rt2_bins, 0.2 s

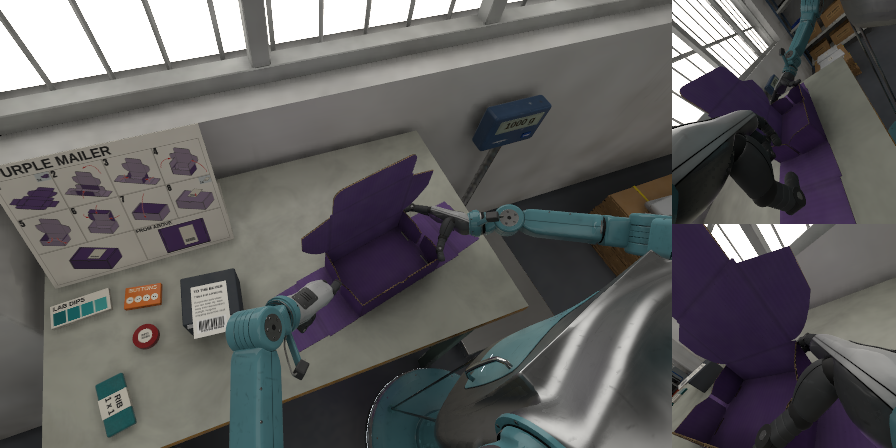R 437 -96 65, 2 95 -30, 99 -7 -15, 96, tips 18 -37 106, 21 130 107, 4 131 108. L 405 207 116, 4 -16 -99, -25 95 -16, 29, tips 16 -17 107, 16 -77 108, 6 -43 74. Base. Camera 194 362 881, 40 -34 -85, -58 -81 5

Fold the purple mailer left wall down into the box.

0 128 128 128 128 128 128 0 128 128 128 128 128 128 128 128 128 136 146 99 135 128 105 179 128 128 128 128 128 128 128 128 128 128 128 128
